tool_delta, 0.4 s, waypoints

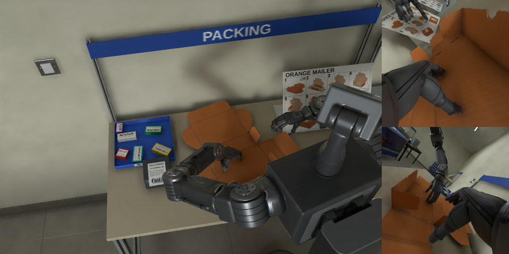R 344 1192 972, -42 91 -7, -89 -42 -15, 81, tips 12 -11 103, 17 87 105, 3 89 105, -10 90 103, -23 88 86. L 119 1314 892, 2 100 3, -83 3 -56, 81, tips 13 8 103, 18 -89 104, 3 -90 106, -11 -90 102, -24 -88 86. Base. Camera 1327, -4 76 65, 100 5 0

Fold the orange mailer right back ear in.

R498498501499501500500t500501500i500503499m500500500r500501500l500499500 L502500512497501500484t500503501i496500500m501548473r501546483l504537500 B500500500
